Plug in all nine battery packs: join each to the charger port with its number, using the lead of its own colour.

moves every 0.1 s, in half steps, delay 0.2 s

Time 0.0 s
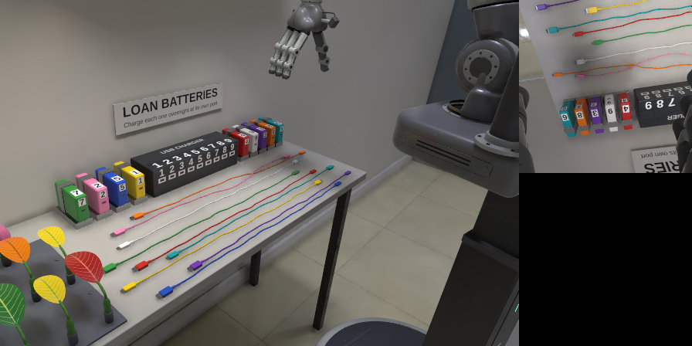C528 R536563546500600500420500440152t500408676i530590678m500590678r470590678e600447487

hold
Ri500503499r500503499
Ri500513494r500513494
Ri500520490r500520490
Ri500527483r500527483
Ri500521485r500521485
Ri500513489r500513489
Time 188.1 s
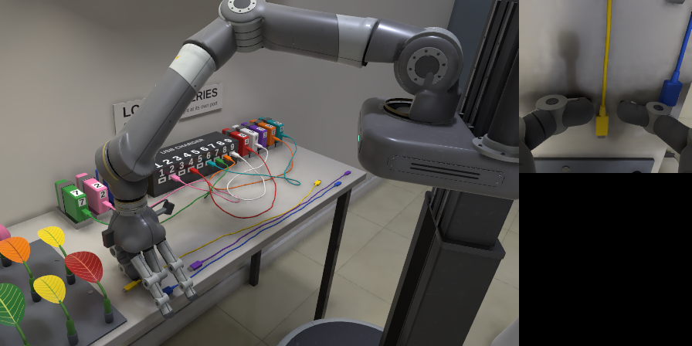C528 R448653409505600495579493438017t500479658i530625657m500519660r470625657e493528478

Rt500503500m500495500
Rt500503500m500495500
Rt500504500m500495500
Rt500504500m500495500
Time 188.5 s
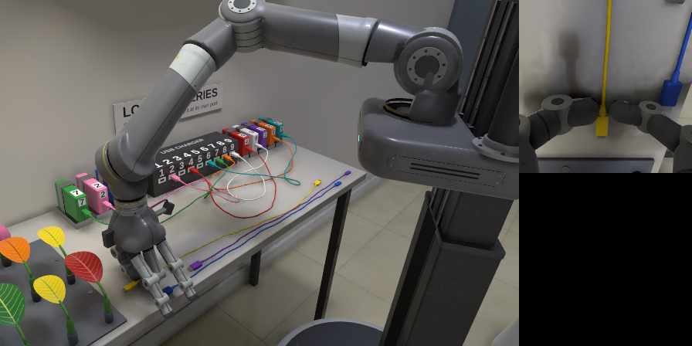C528 R448653409505600495579493438007t500482658i530625657m500513660r470625657e493528478

Rt500504500m500495500
Rt500504500
R502498500t500504500
R500488500t500502498i500499501m500494496r500499501
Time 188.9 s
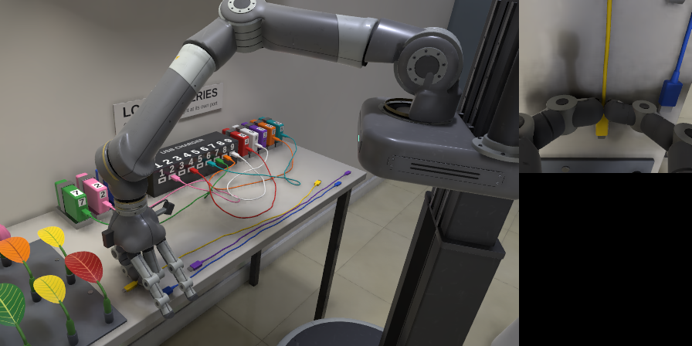C528 R448653409505600495579493438000t500486658i530625657m500508661r470625657e493528478

R500474500i500497503r500497503
R500456500t500503497i500495505m500492495
R500444500t500504498i500495505m500492496r500495504
R500438500t500505498i500498502m500491496r500494505e508462508
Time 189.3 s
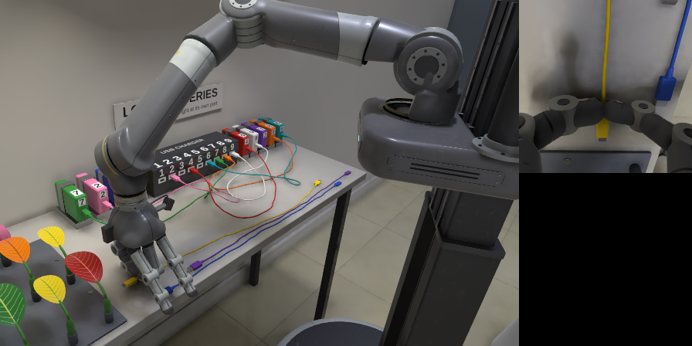C528 R448647409505600495579493438000t500486658i530622659m500507660r470623659e494524479

R500438502t500506497i500499501m500491495r500495504e510462510
R500448500m500490495r500496503e508468506
R500464500e506478504
R500482500t500507496i500499501m500489493r500497502e502490500
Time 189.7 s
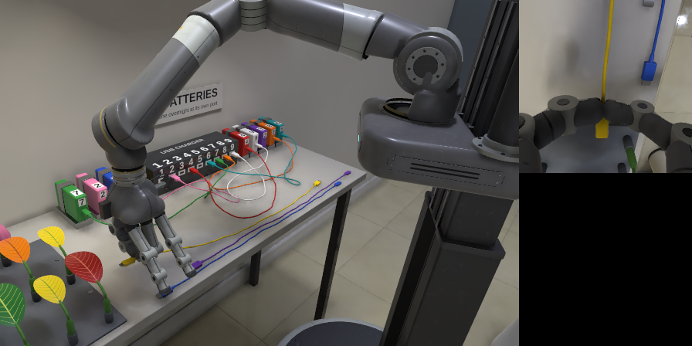C528 R448635409505600495578493438000t500486658i530620661m500507661r470617663e495517480

Rt500508495m500488492e500498498
R500500500
Rt500509495i500499501m500486491r500498502
Ri500507493r500507495
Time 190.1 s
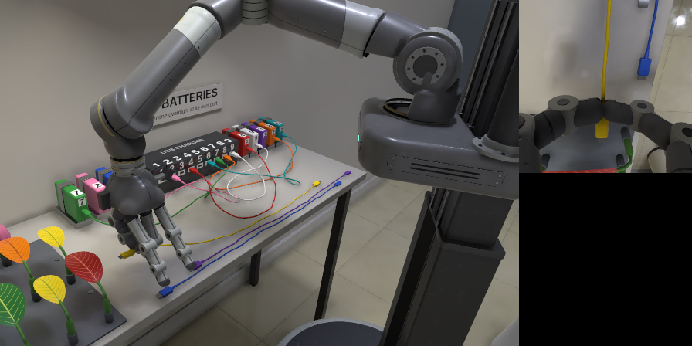C528 R448632409505600495579493438000t500486658i530619662m500507661r470614665e496514481

Rr500512490
hold
Ri500507494
hold
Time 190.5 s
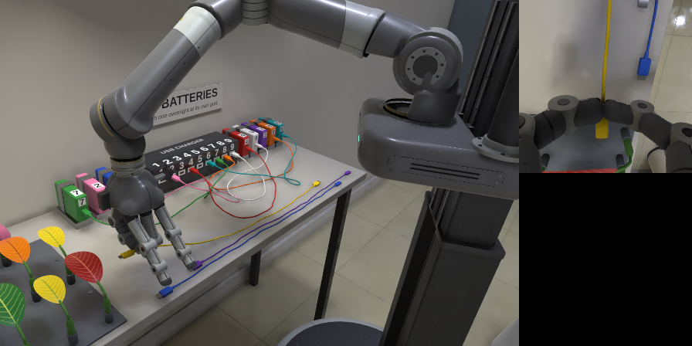C528 R448632409505600495579493438000t500487658i530621660m500507661r470624658e496514481

Ri500505495
hold
hold
hold
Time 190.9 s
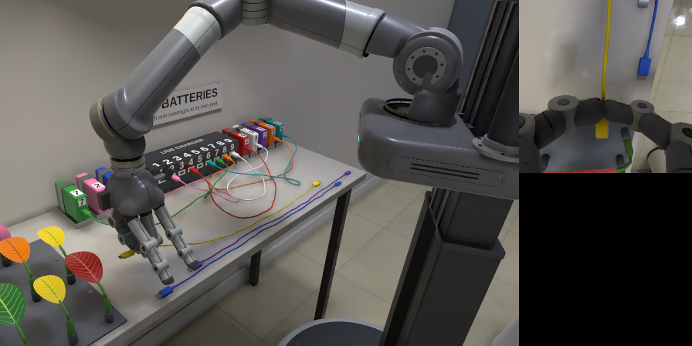C528 R448632409505600495579493438000t500487658i530623658m500507661r470626656e496514481

hold
R500500512502510500500
R503500526502522500500
R504498542500534498500
R504498554500542498500e517482531
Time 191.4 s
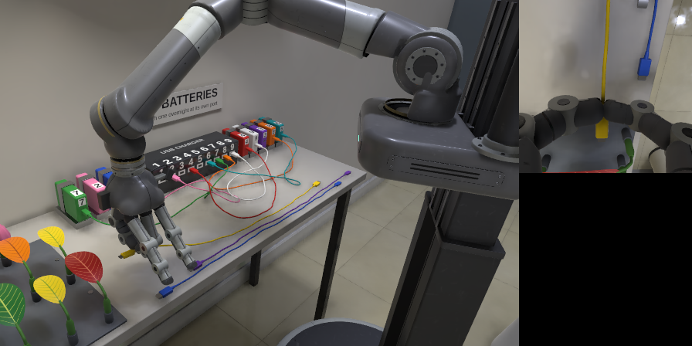C528 R448632410505600496575493434000t500487658i530622659m500507661r470626655e497512481

R506500560500548498500e521480535
R506500562502550498500e521476529
R506500564502550498500
R504500564500550498500
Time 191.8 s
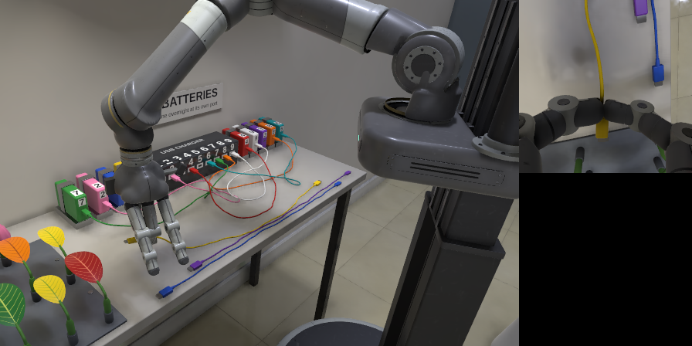C528 R449632422505600494549493413000t500487658i530622659m500507661r470626655e501507488

R506500564500552496500
R504498564502552496500
R504500564502550498500e523480523
R504500564500550498500e525484527
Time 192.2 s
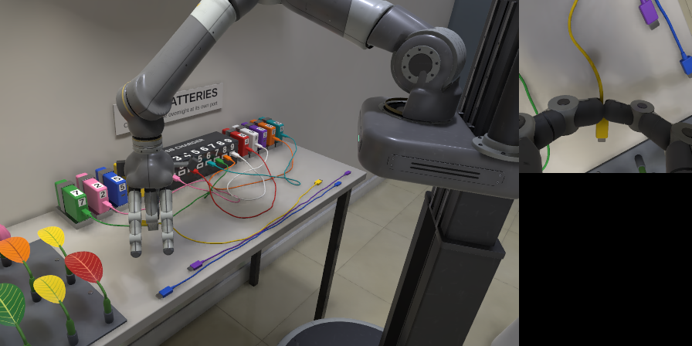C528 R451632436504600493511493401000t500487658i530622659m500507661r470626655e506501493

R506500564500552498500e525482523
R506500564500552498500
R504500562500550498500
R501502566500548498500
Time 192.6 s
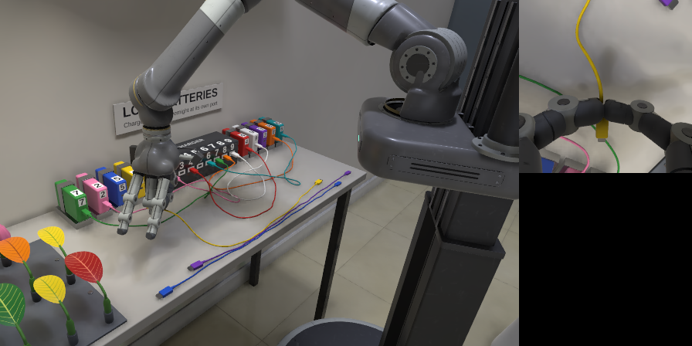C528 R452632450502600492472493404000t500487658i530622659m500507661r470626655e512497498

R487514567500540498500
R472524565500532498500
R462532555500518500500
R458532544e491548518
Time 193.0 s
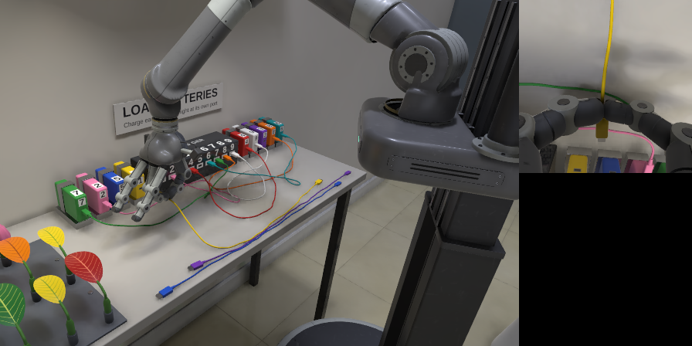C528 R450634465501600491441493419000t500487658i530622659m500507661r470626655e514498502

R463528533500500500500
R473522525
R484510513
R494502504
